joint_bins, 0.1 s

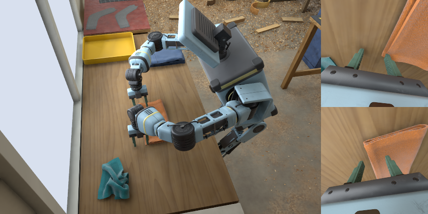R joints 110 31 -89 92 -84 75 -31, 517 -86 45, -11 29 -95, -99 -1 11, 58. L joints 120 23 -107 83 -92 86 -29, 554 160 20, -2 23 -97, -100 0 2, 57. Torso joints 382. Base. Camera 602 941 1198, -13 -65 -75, -98 20 0

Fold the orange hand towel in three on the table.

128 128 128 128 128 128 128 137 128 128 128 128 128 128 128 132 128 128 128 128
